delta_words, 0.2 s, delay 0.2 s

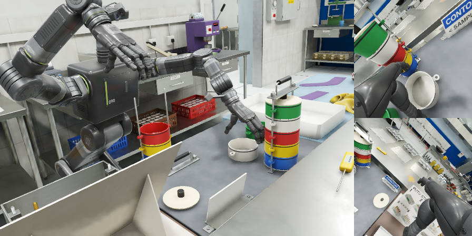R -141 144 734, 0 100 0, 79 0 -61, 96, tips 15 -36 106, 21 130 107, 4 130 108, -13 130 105, -31 124 85. L 209 464 988, 0 100 0, -69 0 73, 96, tips 15 26 115, 21 -119 116, 4 -120 117, -13 -120 113, -28 -116 93. Base. Camera 542, -3 34 94, 100 9 0

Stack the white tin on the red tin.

R right 0i500500500m500500501r500500500l500502499 L left 1 down 32 away 1 tipaway 0t500500500i500499500m500500500r500500500l500500500 B500500500
